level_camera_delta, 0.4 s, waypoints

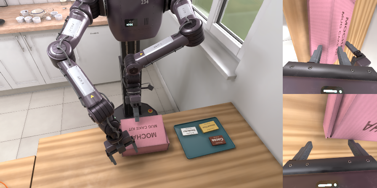R -61 784 350, 27 95 -18, 87 -16 47, 99. L -13 724 521, 10 81 -58, 14 -59 -80, 42. Base. Camera 849, 1 73 69, 100 -2 0

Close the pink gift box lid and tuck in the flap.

R500504504501498501501 L501492493505501501499 B500500500
